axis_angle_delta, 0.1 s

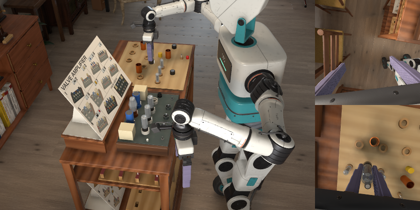R 417 -456 125, 0 -1 -100, -30 -95 1, 27. L 400 441 247, 0 0 -100, 0 -100 0, 128. Base. Camera 546 1246 1233, -7 -76 -65, -99 12 -4

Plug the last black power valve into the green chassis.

right position: 0.3 5.3 0.5; rotation: 0.86 0.50 0.15 0.5; gripper: 0.1
left position: 0.0 0.0 0.1; rotation: -0.10 -0.99 -0.12 0.1
base: 0.0 0.0 0.0
